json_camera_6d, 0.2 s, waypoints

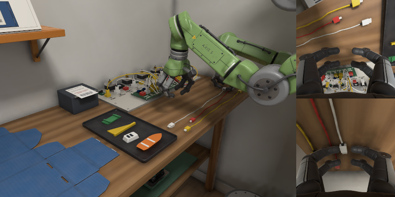R 395 -56 1147, 19 78 60, -75 -28 60, 24, tips 19 -20 130, 18 20 130, -18 20 130, -18 -20 131. L 98 -17 842, -3 83 56, -88 24 -42, 26, tips 19 21 131, 18 -21 131, -18 -21 130, -18 21 131. Base. Camera 416, 1 -91 -41
{"right": {"position": [0.395, -0.056, 1.147], "rotation": [-0.633, 0.566, -0.528, -0.750, -0.280, 0.599], "gripper": 0.024, "thumb": [0.019, -0.020, 0.130], "index": [0.018, 0.020, 0.130], "middle": [-0.018, 0.020, 0.130], "ring": [-0.018, -0.020, 0.131]}, "left": {"position": [0.098, -0.017, 0.842], "rotation": [0.481, 0.502, -0.719, -0.876, 0.245, -0.415], "gripper": 0.026, "thumb": [0.019, 0.021, 0.131], "index": [0.018, -0.021, 0.131], "middle": [-0.018, -0.021, 0.130], "ring": [-0.018, 0.021, 0.131]}, "base": [0.000, 0.000, 0.000]}

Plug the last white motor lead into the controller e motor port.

{"right": {"position": [0.395, -0.054, 1.147], "rotation": [-0.632, 0.566, -0.528, -0.750, -0.279, 0.599], "gripper": 0.014, "thumb": [0.019, -0.015, 0.130], "index": [0.018, 0.015, 0.130], "middle": [-0.018, 0.015, 0.130], "ring": [-0.018, -0.015, 0.131]}, "left": {"position": [0.098, -0.017, 0.842], "rotation": [0.481, 0.502, -0.719, -0.876, 0.245, -0.415], "gripper": 0.026, "thumb": [0.019, 0.021, 0.130], "index": [0.018, -0.021, 0.131], "middle": [-0.018, -0.021, 0.130], "ring": [-0.018, 0.020, 0.130]}, "base": [0.000, 0.000, 0.000]}
